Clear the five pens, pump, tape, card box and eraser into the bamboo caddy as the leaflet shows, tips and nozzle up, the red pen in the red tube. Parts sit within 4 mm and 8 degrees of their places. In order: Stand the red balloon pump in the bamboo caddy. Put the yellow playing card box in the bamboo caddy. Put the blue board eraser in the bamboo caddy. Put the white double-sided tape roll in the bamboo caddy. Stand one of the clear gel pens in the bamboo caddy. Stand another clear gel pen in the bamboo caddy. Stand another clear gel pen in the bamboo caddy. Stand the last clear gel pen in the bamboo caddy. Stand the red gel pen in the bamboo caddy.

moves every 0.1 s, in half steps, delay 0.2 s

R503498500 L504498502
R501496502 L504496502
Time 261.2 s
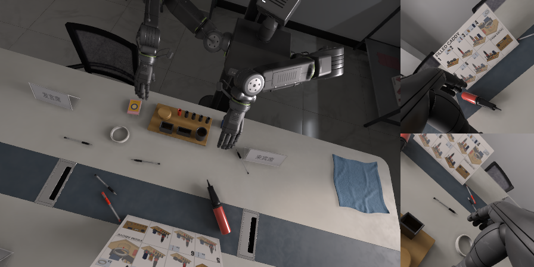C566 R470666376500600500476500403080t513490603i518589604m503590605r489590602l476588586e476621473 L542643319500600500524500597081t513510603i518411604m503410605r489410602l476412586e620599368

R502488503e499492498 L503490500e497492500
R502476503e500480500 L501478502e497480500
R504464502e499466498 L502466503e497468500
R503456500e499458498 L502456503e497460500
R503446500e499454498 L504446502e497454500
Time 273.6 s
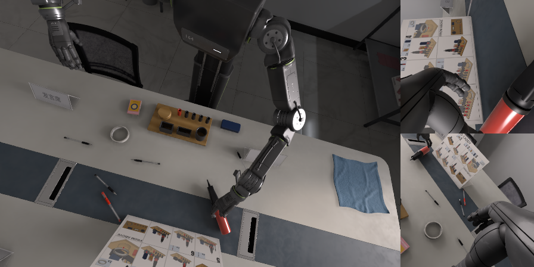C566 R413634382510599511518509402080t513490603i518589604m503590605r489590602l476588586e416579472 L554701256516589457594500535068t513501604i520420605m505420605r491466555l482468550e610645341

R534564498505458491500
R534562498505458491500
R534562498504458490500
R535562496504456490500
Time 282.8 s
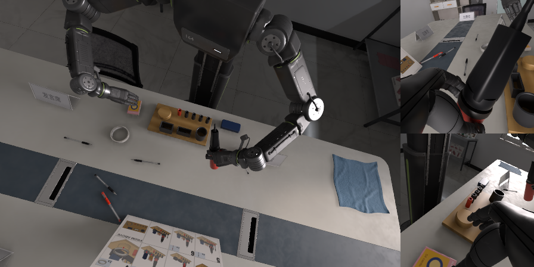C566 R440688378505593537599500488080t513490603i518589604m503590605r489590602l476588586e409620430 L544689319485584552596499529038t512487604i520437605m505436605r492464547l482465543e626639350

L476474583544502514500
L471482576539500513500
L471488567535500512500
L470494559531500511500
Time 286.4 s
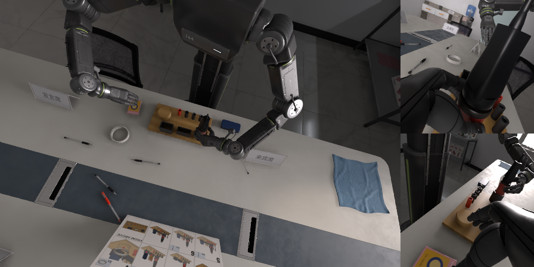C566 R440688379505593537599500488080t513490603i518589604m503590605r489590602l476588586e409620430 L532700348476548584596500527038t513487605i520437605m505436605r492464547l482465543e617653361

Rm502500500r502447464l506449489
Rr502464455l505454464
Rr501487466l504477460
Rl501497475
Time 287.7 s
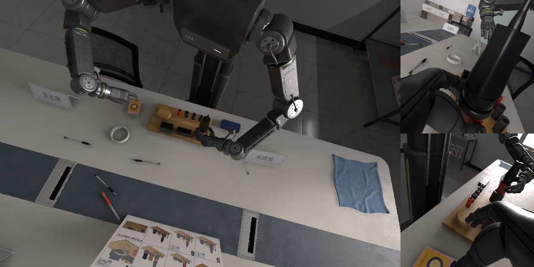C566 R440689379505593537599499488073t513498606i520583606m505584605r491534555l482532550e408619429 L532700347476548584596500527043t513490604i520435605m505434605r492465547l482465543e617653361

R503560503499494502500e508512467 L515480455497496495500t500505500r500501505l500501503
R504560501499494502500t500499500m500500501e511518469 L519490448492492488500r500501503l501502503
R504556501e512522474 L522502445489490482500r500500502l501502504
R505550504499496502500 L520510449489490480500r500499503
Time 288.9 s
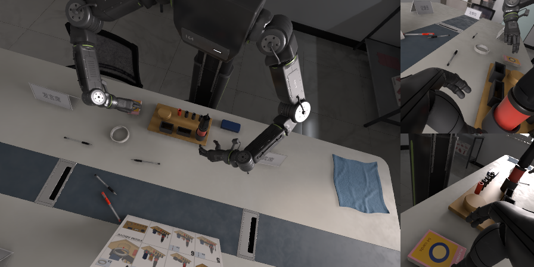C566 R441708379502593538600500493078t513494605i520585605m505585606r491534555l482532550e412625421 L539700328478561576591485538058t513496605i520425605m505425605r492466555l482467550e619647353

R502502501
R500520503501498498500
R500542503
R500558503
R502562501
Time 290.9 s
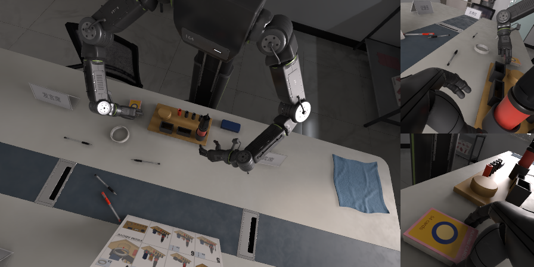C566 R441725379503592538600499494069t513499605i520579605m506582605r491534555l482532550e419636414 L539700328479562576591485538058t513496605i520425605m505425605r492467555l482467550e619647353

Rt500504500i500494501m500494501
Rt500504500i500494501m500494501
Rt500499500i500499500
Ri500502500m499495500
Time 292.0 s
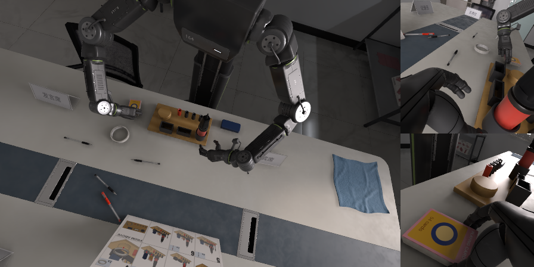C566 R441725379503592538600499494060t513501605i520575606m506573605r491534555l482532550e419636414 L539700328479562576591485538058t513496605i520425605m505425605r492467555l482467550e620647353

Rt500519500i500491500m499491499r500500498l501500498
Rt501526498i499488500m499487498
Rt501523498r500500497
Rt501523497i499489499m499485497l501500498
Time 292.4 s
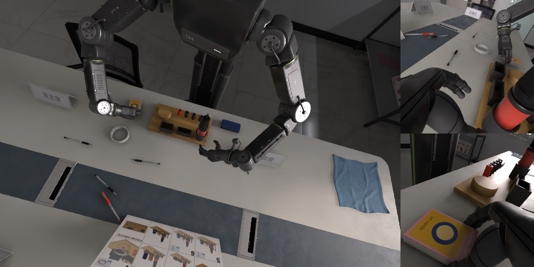C566 R441725379503592538600499494055t513505605i520573606m506573605r492534554l482532549e419636414 L539700328479562576591485538058t513496605i520425605m505425605r492467555l482467550e619647353

Rr500500498
Rr500500498l500500498
Rr500500498l500500498
R499498502
R499486502i500490500r500500498l500501498
R502470501497500500500
R508450499490500502500e471462525
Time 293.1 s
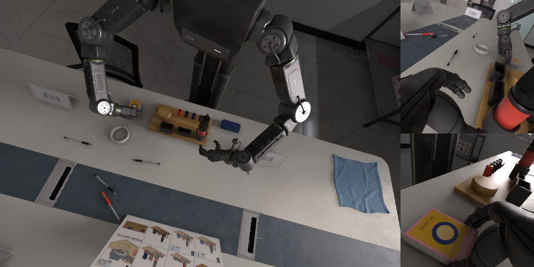C566 R441725379503592538600500494054t513505605i519572605m505572605r492533550l482533545e419636415 L539700328479562576591485538058t513496605i520425605m505425605r492467555l482467550e620647353

R518438497482502503500e464452538
R530432496470502504500m500487498r500501499l500501499
R539430494462504504500
R550436488458504506500
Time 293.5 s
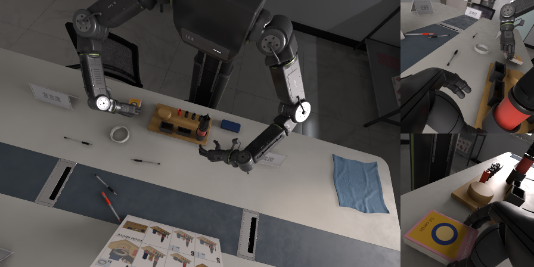C566 R442718378501594533600501494054t513505605i520572606m505572605r492533549l482533544e415630419 L539700328479562576591485538058t513496605i520425605m505425605r492467555l482467550e620647353

R561446484456504505500
R570460481456504505500r500501499l500501499
R576468479456504505500
R579470479456504505500
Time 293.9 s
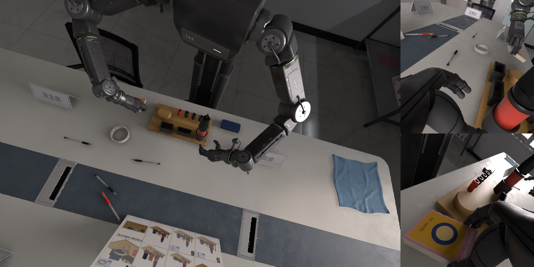C566 R450707376498600509600503491054t513505605i520572606m506572605r492534548l482534543e410622429 L539700328479562576591485538058t513496605i520425605m505425605r492467555l482467550e619647353

R581472477455504506500
R582472478455504506500r499501500
R582472478454504505500
R582472478455502503500
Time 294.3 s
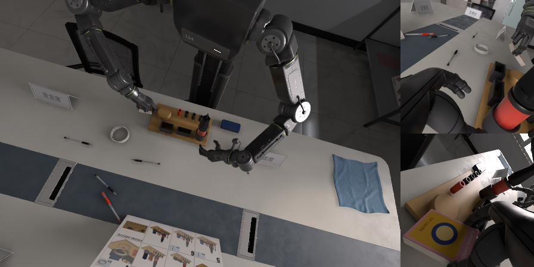C566 R464702371494598482599504488054t513505605i520572606m506572605r492535547l482535542e409622434 L539700328479562576591485538058t513496605i520425605m505425605r492467555l482467550e619647353

R583474477455502503500
R583476477455504506500
R582476476455504506500
R581474477454504508500
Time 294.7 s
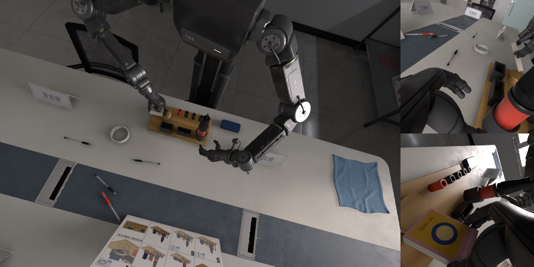C566 R478697365490589456599504485054t513505605i520572606m506572605r491536547l482535542e412628435 L539700328479562576591485538058t513496605i520425605m505425605r492467555l482467550e619647353

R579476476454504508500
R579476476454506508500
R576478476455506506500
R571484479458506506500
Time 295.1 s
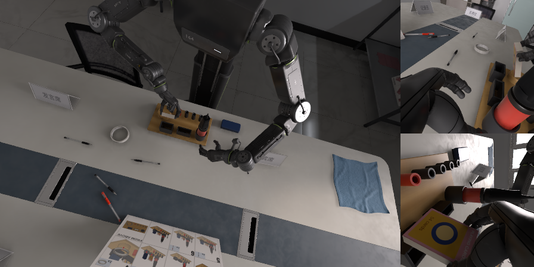C566 R493692360486574434598503482054t513505605i520572606m506572605r491536547l481535542e421642439 L539700328479562576591485538058t513496605i520425605m505425605r492467555l482467550e619647353

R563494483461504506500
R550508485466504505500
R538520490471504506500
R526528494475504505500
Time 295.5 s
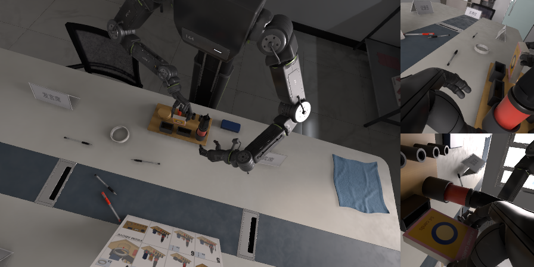C566 R505688355482554418598501479054t513505605i520572606m506572605r491536547l481535542e435655444 L539700328479562576591485538058t513496605i520425605m505425605r492467555l482467550e619647353

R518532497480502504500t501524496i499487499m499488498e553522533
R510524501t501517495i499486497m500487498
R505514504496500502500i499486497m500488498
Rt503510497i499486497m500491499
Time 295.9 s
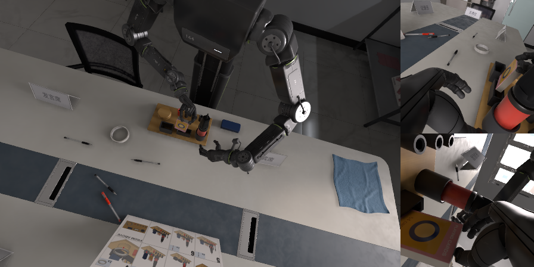C566 R511691353479539410597500477022t512527602i519564605m505559603r491536547l481535542e447661450 L539700328479562576591485538058t513496605i520425605m505425605r492467555l482467550e619647353

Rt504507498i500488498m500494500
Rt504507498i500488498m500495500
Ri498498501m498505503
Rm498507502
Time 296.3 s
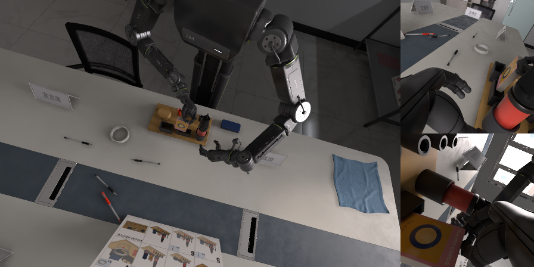C566 R512692353479537410597500477002t510537599i519556604m505547602r491536547l481535542e449662451 L539700328478562576591485538058t513496605i520425605m505425605r492467555l482467550e619647353

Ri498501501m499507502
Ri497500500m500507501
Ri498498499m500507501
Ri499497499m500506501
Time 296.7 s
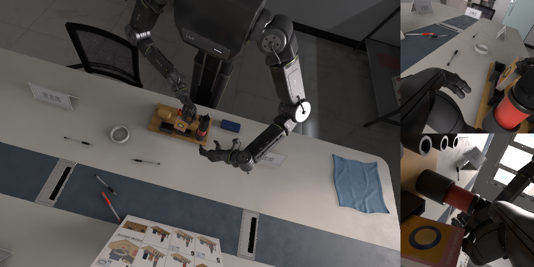C566 R512693353479537410597500477001t511541598i517557606m504552604r491536547l481535542e449662451 L539700328478562576591485538058t513496605i520425605m505425605r492467555l482467550e619647353

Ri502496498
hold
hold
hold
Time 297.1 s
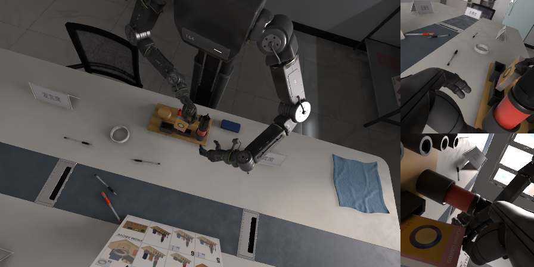C566 R512693353479537410597500477004t511542598i517558605m504559605r491536547l481535542e449662451 L539700328479562576591485538058t513496605i520425605m505425605r492467555l482467550e619647353

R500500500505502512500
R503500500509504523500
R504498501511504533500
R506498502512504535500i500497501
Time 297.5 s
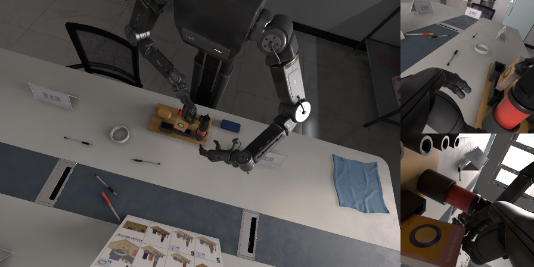C566 R512692353477538410597504476003t512542598i518558605m504560605r491536547l481535542e448662450 L539700328478562576591485538058t513496605i520425605m505425605r492467555l482467550e619647353

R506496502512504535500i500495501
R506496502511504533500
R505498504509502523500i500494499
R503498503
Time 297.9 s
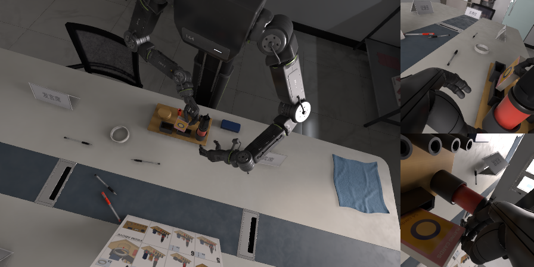C566 R512692353466538414593526475003t513542598i518556606m504560605r491536547l481535542e448663443 L539700328479562576591485538058t513496605i520425605m505425605r492467555l482467550e619647353

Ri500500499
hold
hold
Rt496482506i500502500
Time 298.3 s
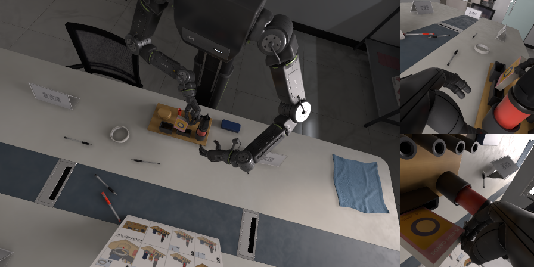C566 R513692353463537415591534475002t514542598i518554605m504560605r491536547l481535542e450664440 L539700328478562576591485538058t513496605i520425605m505425605r492467555l482467550e619647353

Rt497483505i500503500
Rt497480505i500502500
Rt496475503i500499500
Rt496475502
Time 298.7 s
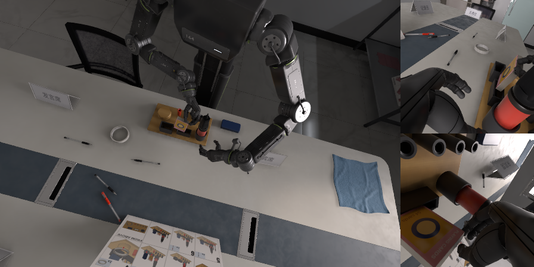C566 R513692353463538415591534475017t511529602i518557605m504560605r491536547l481535542e450664440 L539700328479562576591485538058t513496605i520425605m505425605r492467555l482467550e619647353

Rt496477500
Rt497480497
Rt497483496
Rt498485496
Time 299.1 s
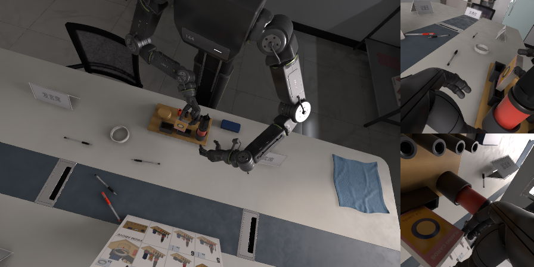C566 R513692353463538415591534475043t507501605i518556605m504560605r491536547l481535542e450664440 L539700328479562576591485538058t513496605i520425605m505425605r492467555l482467550e619647353

hold
Rt499495498
hold
hold
R497506503
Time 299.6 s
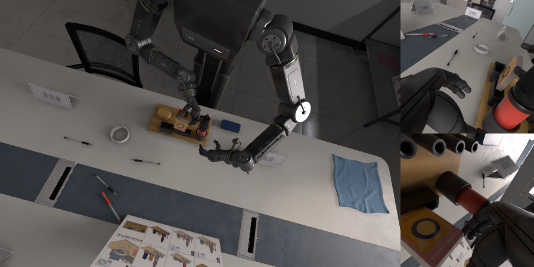C566 R513692353463538415591534475061t504484600i518556605m504560605r491536547l481535542e450664440 L539700328479562576591485538058t513496605i520425605m505425605r492467555l482467550e619647353

R495512503
R492516503
R493514502
R493510502
hold
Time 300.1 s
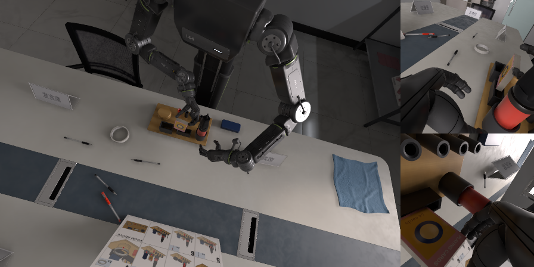C566 R512693353463538415591534475061t504484600i518556605m504560605r491536547l481535542e450664441 L539700328478562576591485538058t513496605i520425605m505425605r492467555l482467550e619647353

hold
hold
Ri500506500m500506500
Ri500507500m500507500
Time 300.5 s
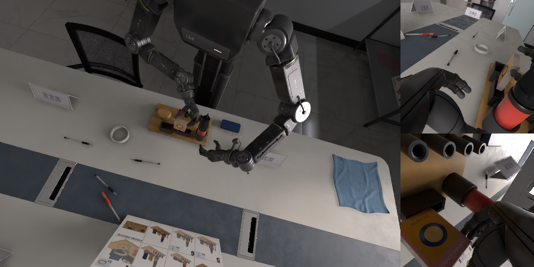C566 R511695353463538415591534475061t504484600i518556605m504560605r491536547l481535542e450664441 L539700328479562576591485538058t513496605i520425605m505425605r492467555l482467550e619647353

Ri500507500m500507500
Ri500508500m500507500
Ri500508500m500506500
Ri500508500
